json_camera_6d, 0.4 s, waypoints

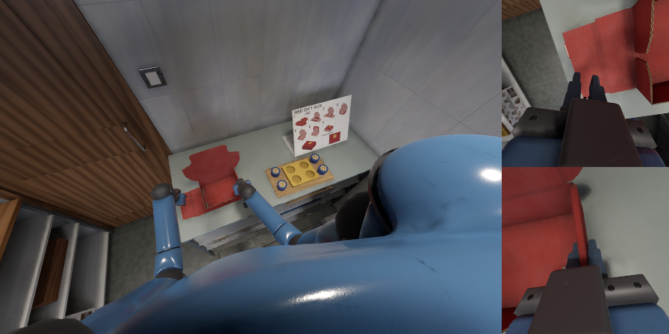R -69 99 977, -25 -9 96, 92 -33 21, 14. L -358 185 859, -6 38 92, 100 8 3, 18. Base. Camera 898, 0 -54 -84
{"right": {"position": [-0.069, 0.099, 0.977], "rotation": [-0.297, -0.941, -0.163, 0.920, -0.328, 0.213], "gripper": 0.014}, "left": {"position": [-0.358, 0.185, 0.859], "rotation": [0.058, -0.921, 0.386, 0.997, 0.075, 0.030], "gripper": 0.018}, "base": [0.000, 0.000, 0.000]}

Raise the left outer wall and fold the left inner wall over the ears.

{"right": {"position": [-0.067, 0.107, 0.996], "rotation": [-0.290, -0.938, -0.190, 0.921, -0.327, 0.211], "gripper": 0.010}, "left": {"position": [-0.383, 0.197, 0.861], "rotation": [-0.238, -0.906, 0.350, 0.968, -0.193, 0.158], "gripper": 0.012}, "base": [0.000, 0.000, 0.000]}
